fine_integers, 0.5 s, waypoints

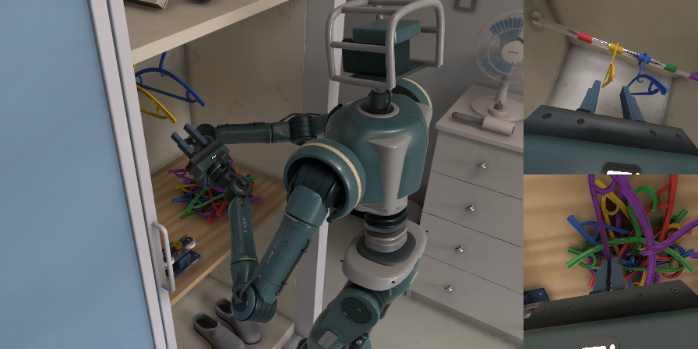R 597 8 97, 18 -9 -98, 4 -99 10, 4. L 466 217 428, 83 3 55, -3 -100 9, 36. Base. Camera -388 1065 1084, 48 -68 -55, -82 -57 -1
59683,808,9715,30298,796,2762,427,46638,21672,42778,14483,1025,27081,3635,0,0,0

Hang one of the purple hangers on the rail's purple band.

59169,4494,13492,28600,14478,2663,28,45364,20486,35135,14329,4754,23534,3635,3,8,0
